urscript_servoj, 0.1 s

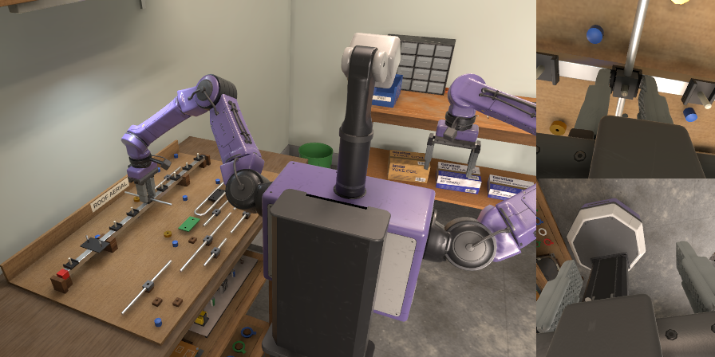R joints 151 51 60 117 -12 -115 95, 380 -189 300, 0 0 -100, 0 -100 0, 94. L joints 139 31 -72 92 56 -63 9, 210 704 82, 0 1 -100, 100 0 0, 30. Torso joints 644. Base. Camera -698 -145 859, 78 35 -52, 40 -92 -1
servoj([2.6312, 0.8963, 1.0554, 2.0420, -0.2032, -2.0043, 1.6610]) # right
rq_move(0) # right
servoj([2.4238, 0.5406, -1.2627, 1.6038, 0.9829, -1.0935, 0.1549]) # left
rq_move(173) # left
set_torso([0.644])
set_base([0.000, 0.000, 0.0000])

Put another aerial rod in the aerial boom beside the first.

servoj([2.4338, 0.5277, -1.2730, 1.6003, 0.9794, -1.1144, 0.1579]) # left
